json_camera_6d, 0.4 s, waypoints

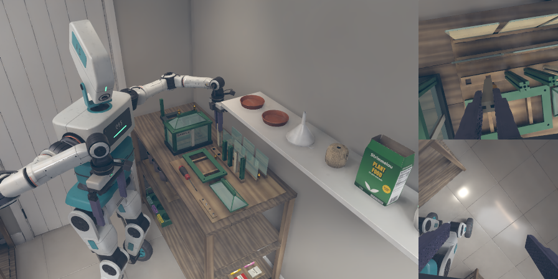R -330 232 1118, 0 83 56, -32 53 -79, 128. L 55 -63 1816, 5 87 49, 46 41 -79, 17. Base. Camera 1159, 0 -83 -56
{"right": {"position": [-0.330, 0.232, 1.118], "rotation": [0.948, 0.178, -0.263, -0.318, 0.532, -0.785], "gripper": 0.128}, "left": {"position": [0.055, -0.063, 1.816], "rotation": [0.888, -0.262, 0.378, 0.457, 0.415, -0.787], "gripper": 0.017}, "base": [0.000, 0.000, 0.000]}

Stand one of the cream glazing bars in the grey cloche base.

{"right": {"position": [-0.331, 0.231, 1.118], "rotation": [0.948, 0.177, -0.264, -0.318, 0.531, -0.785], "gripper": 0.128}, "left": {"position": [0.025, -0.203, 1.853], "rotation": [0.900, -0.263, 0.348, 0.366, 0.020, -0.930], "gripper": 0.000}, "base": [0.000, 0.000, -0.001]}
